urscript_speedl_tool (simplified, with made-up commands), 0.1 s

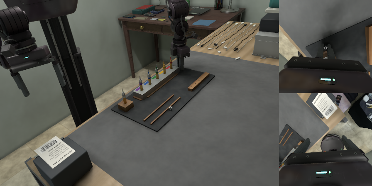R -348 319 594, 12 99 -13, -98 10 -15, 110. L 144 519 1011, 0 100 1, 33 1 -95, 12. Base. Camera 539, -7 54 84, 99 13 0

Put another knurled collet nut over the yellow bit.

right: speedl(in_tool([0.000, 0.000, 0.000, 0.00, 0.00, 0.00]), a=5)
right: rq_move(0)
left: speedl(in_tool([0.001, -0.002, -0.044, 0.00, 0.00, 0.00]), a=5)
left: rq_move(255)
set_base([0.000, 0.000, 0.00])
